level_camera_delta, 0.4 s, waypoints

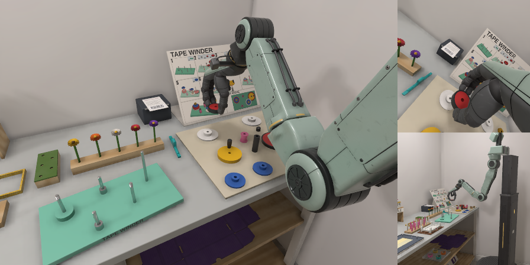R 56 324 668, 0 100 1, -45 -1 89, 44, tips 20 25 148, 31 88 150, 8 89 149, -13 51 68. Base. Camera 483, 0 54 84, 100 0 0

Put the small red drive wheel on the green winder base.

R407501383499480500485t501516497i499493499m500492498r500499500 B500500500
